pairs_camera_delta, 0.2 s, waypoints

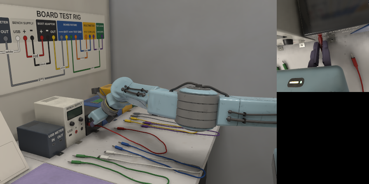R -168 119 937, -62 63 46, 43 -22 88, 9. Base. Camera 393, 0 -97 -24

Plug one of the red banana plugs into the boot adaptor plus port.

position x=+0 y=+0 z=+0 grip=+15 | base forward=+0 left=+0 turn_left=+0.0
